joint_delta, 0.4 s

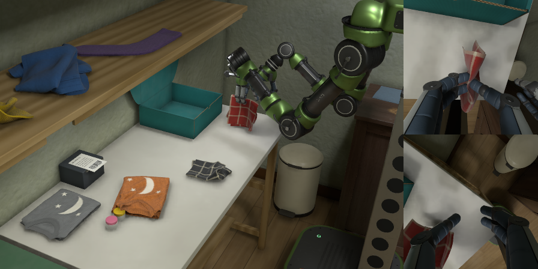R joints 4 5 121 28 -91 143, 520 -196 97, 7 1 -100, -74 -67 -6, 36, tips 0 -27 146, 12 26 147, -12 25 147. L joints -19 25 100 43 -100 129, 554 -37 141, 0 -10 -99, 4 -99 10, 0, tips 0 7 141, 12 -10 145, -12 -10 145. Torso joints 557. Base. Camera -120 1739 1040, 38 -78 -49, -89 -45 3

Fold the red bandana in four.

R500500500500500500501t500501500i500499500m500499500 L526472493539533463500t500486493i500513495m500513495 B500500500
